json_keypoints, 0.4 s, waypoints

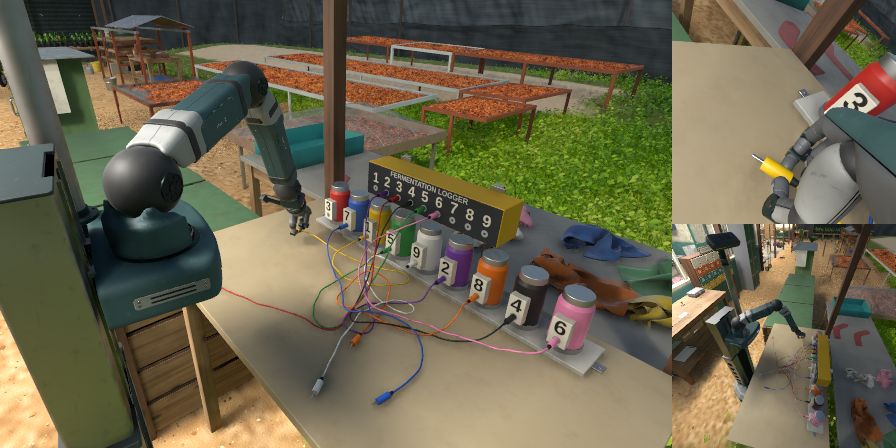R 520 411 889, -10 7 -99, 86 51 -5, 1, tips 18 34 105, 18 57 107, 7 45 63. Base. Camera 5 -672 1540, 46 76 -46, 85 -52 0
{"arm": {"points": [532.0, 402.1, 1008.6, 511.2, 405.1, 890.0, 529.6, 416.1, 889.0], "thumb": [18.0, 34.5, 105.4], "index": [18.4, 57.3, 107.5], "middle": [6.7, 44.5, 62.6]}, "base": [0.0, 0.0, 0.000]}

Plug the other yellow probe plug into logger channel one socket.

{"arm": {"points": [455.9, 397.2, 1012.1, 443.3, 361.4, 897.8, 455.0, 377.0, 893.4], "thumb": [20.6, 53.6, 93.8], "index": [22.6, 38.4, 94.5], "middle": [6.7, 44.9, 62.1]}, "base": [0.1, 0.0, 0.000]}
